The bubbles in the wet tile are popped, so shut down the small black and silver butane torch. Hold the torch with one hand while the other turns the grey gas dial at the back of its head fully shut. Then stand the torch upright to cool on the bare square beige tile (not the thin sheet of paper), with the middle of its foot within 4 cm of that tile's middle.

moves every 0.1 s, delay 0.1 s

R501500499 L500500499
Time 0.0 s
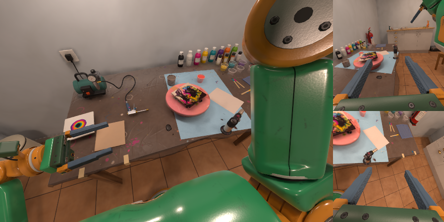C552 R590559295532572561594466491080e529514286 L458582291590507542542498409080e423599223

R500501499
R500503497498500501500
R499507494494500502500 L501500499
R498512491490501503500
R497516488486501503500
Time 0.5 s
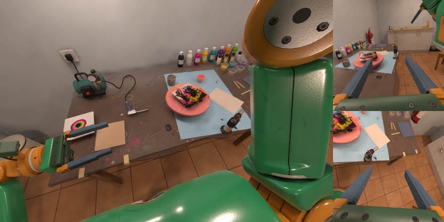C552 R589560294531575558594467492080e530514287 L458582291590507542542498409080e423599223

R497519483481502504500
R496521477477503505500e503519519
R495521470474504506500e505524521
R495518464470506506500
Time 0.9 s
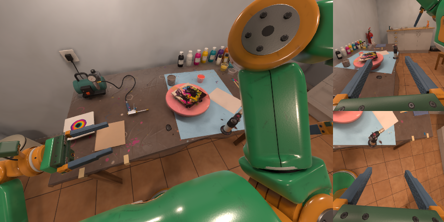C552 R588568287528590534596471498080e530521293 L458583291590507542542498409080e423599223

R494513458466508506500
R493506452462510506500
R492497449459512505500e508540519
R492486448457514503500e510547518
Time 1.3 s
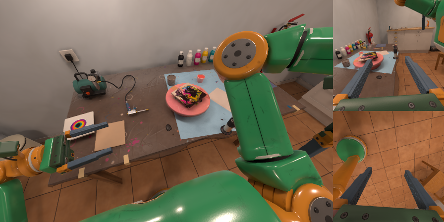C552 R585574269520597484598479499080e531533301 L458582291590507542543498410080e423599223

R490473451455516501500e511548513
R488460457452517498500e512550508
R486449467449518496500e515553502
R483440482448519494500
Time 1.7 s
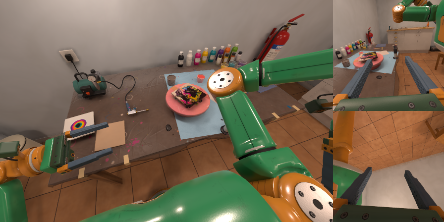C552 R580564248508564423597476490080e536553307 L458583291590507542542498410080e423599223

R480434499446520491500
R478434517445519489500
R478439536444519487500
R478448554443518486500
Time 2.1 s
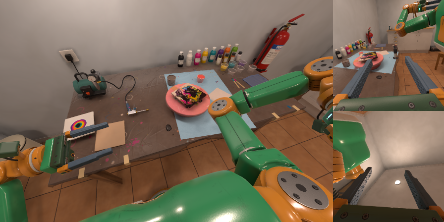C552 R571537247484490402588454490080e544575303 L458583291590507542542498409080e423599223

R479463570443517485500
R481481581443516484500
R485500587444515483500
R490519588445515484500
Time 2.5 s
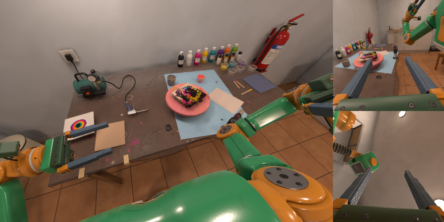C552 R562521276452430447575436517080e554592291 L458583291590507542542498409080e423599223

R497538583446514484500
R503554575447514484500
R510565564450514485500
R516574551452513486500
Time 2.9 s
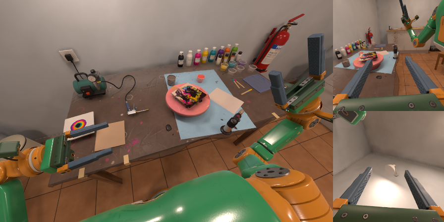C552 R560539315428436527567449555080e568600270 L458583291590507542542498409080e422599223

R521578537455513486500
R526578524458512486500
R529574512461512487500
R531569502465512488500
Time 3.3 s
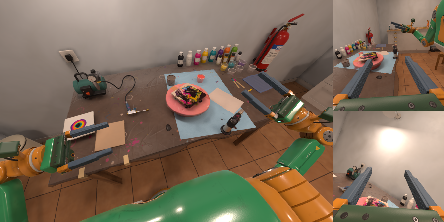C552 R569569329428477565569473567080e575598259 L458583291590507542542498409080e422599223

R531561494469510489500
R529552489473509490500
R527544486476509491500
R524536485480507492500
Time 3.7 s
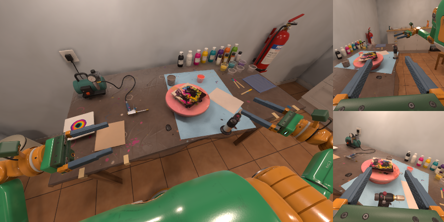C552 R582596327438522576576492564080e582593250 L458583291590507542542498409080e422599223

R520528486484506493500
R515520488488505495500
R510512491492503497500
R505506495496501498500
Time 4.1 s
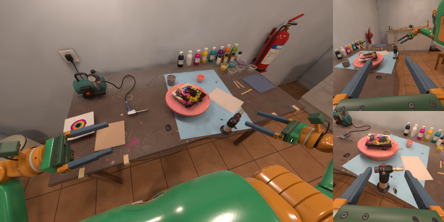C552 R591609322449546572582500558080e584589245 L458583291590507542542498409080e422599223

hold
hold
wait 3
R499499498
hold
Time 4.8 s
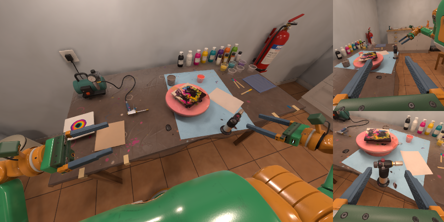C552 R593610321450550571582500557080e585588245 L458583291590507542542498409080e422599223

hold
R495510502
R492520505
R490526508500499499500
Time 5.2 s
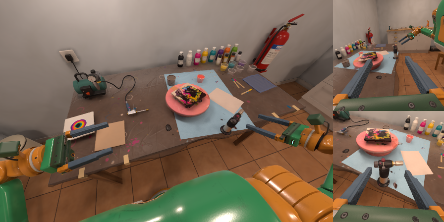C552 R592612321450550571582500557080e584589245 L458583291590507542542498409080e422599223

R489528509
R488528509
R488528510499499499500
R487528511
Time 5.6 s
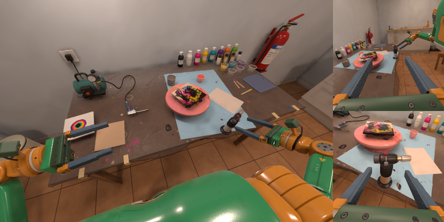C552 R587624325450550571581500558080e581593247 L458583291590507542542498409080e422599223

R487526512
R487522512
R488518512500499500500
R491513510
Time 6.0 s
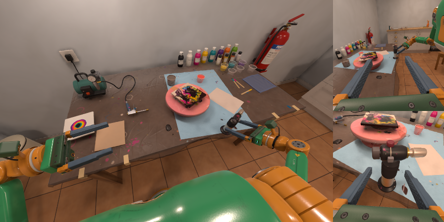C552 R581635330449550570581500559080e578596252 L458583291590507542542498409080e422599223

R493509508
R496504504
hold
hold
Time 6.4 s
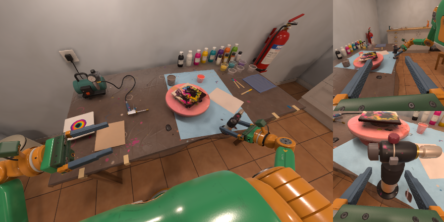C552 R578639334448550570580500560080e577597256 L458583291590507542542498409080e422599223

R500500499
hold
R500500499500500500460 L500500499500500500461
R500499499500500500460
R500499499500500500460
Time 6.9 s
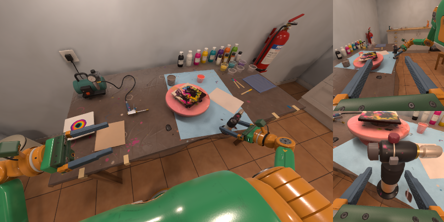C552 R578640334448550570580500560063e577597256 L458583291590507542542498409059e422599223

R500499499500500500460
R500500499500500500490
R499500499500500499490
R497494498499500500490 L502500502497498501500
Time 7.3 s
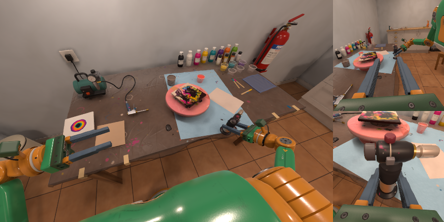C552 R578639334448550569580500560037e577597256 L458583291590507542542498409041e422599223

R492484497498500501500e498503491 L507501508492495502500
R481476495496500501500 L511501511488492503500
R467475492492499502500 L511501512486491503500
R456479490490497504500 L510500511486491503500
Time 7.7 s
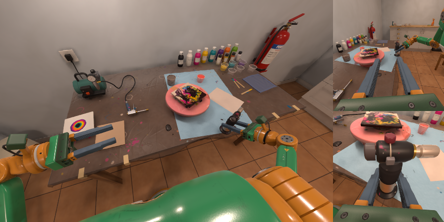C552 R574634333449553567581503559037e576598252 L461583294587514547548490413041e421598223

R450484489488497505500 L510500511486491503500
R447487489487497505500 L510499511486491502500
R447489488487497504500e499501504 L510499510487491502500
R447490488486497504500 L510498510487492503500
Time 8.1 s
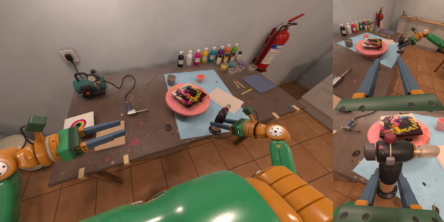C552 R555627329445563555579517559037e577597248 L466583300580529553559474424041e417595226

R447491488486497505500 L509498510486492503500
R447491487486497505500 L509498509486491503500
R447491487486497505500 L509498509486491503500
R447490487486497505500 L509498509487491503500
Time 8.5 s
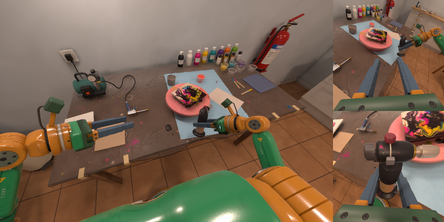C552 R532624324441571539576533556037e576598254 L470582304572544554569463438041e413589235

R447490487486498505500e485505532 L510499510487491502500
R448489487486498505500e478506533 L511500510486491502500
R448488487486497505500 L512500510486491503500
R451488487487497504500 L513503511488492503500
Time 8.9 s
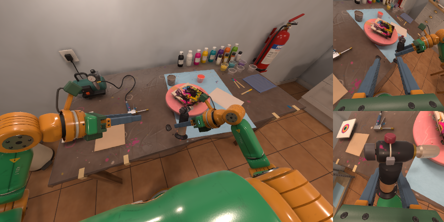C552 R510620318437574522573547549037e571600267 L475582309563558552578455456041e414583249

R457489488488498504500 L515508513489493503500
R463490490490498504500 L515510512492495502500
R469491492492498503500 L513510509496498500500
R479493493494499502500 L508507505499499500500
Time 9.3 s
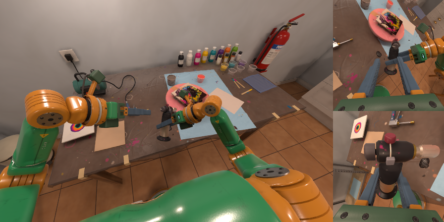C552 R492616313433574507569558542037e559600278 L481585315554569548584453472041e421579261

R491496496 L503503501
hold
hold
L500500499
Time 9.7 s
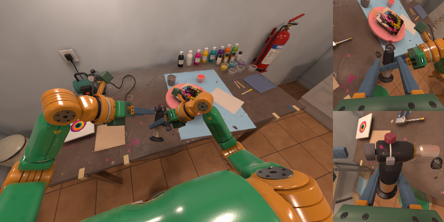C552 R487614312432573502568562540037e556600281 L483587316554570547584453474041e423579262

hold
hold
R500500499 L500500498
R501500499
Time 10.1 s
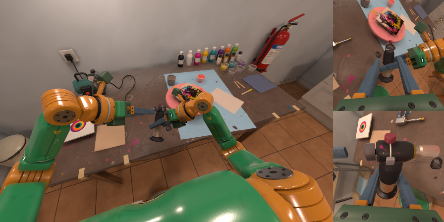C552 R487614312432573502568562540037e555600281 L483587316554570547584453474041e422579262

R501500499
hold
hold
L503502503
L508504508
